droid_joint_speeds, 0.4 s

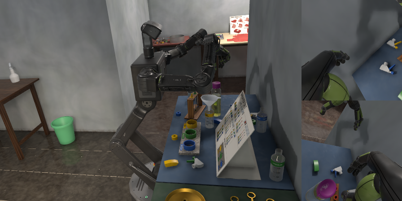R joints 88 13 -54 97 77 -91 22, 442 60 1139, 0 1 -100, 53 85 1, 40, tips 15 19 124, 23 74 125, 7 75 125, -10 41 66, -21 39 60. L joints 75 69 -43 120 77 -86 33, 453 288 1116, 10 -2 -99, -97 22 -10, 96, tips 15 21 118, 21 -115 119, 4 -115 120, -13 -116 116, -28 -111 97. Torso joints 406. Base. Camera 392 -1496 1642, -23 88 -41, 97 20 -11

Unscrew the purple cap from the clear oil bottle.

[0.02, -0.05, -0.02, -0.02, 0.00, -0.01, 0.02, 0.58, 0.000, 0.000, 0.000, 0.000, 0.000, 0.000, 0.000, 0.000, 0.000, 0.000, 0.000, 0.000, 0.000, 0.000, 0.000, 0.00, 0.00, 0.00, 0.00, 0.00, 0.00, 0.00, 0.00, 0.000, 0.000, 0.000, 0.000, 0.000, 0.000, 0.000, 0.000, 0.000, 0.000, 0.000, 0.000, 0.000, 0.000, 0.000, 0.000, 0.000, 0.000, 0.000]
